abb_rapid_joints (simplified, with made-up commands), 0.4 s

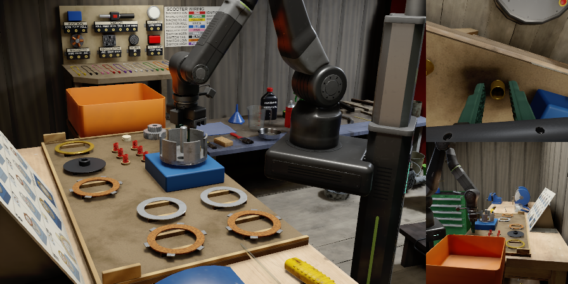R joints -51 36 108 0 36 -23, 354 258 915, 0 0 -100, -96 29 0, 31. Torso joints 500. Base. Camera -251 1359 1357, 41 -86 -32, -90 -43 2
MoveAbsJ [-50.7,35.9,107.7,0.2,36.3,-22.7], v10, fine, tool0;
g_MoveTo 30.8;
Set_torso [500.2];
Set_base [0.0,0.0,0.0];

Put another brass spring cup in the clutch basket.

MoveAbsJ [-50.8,35.9,107.7,0.2,36.4,-22.6], v10, fine, tool0;
g_MoveTo 15.0;
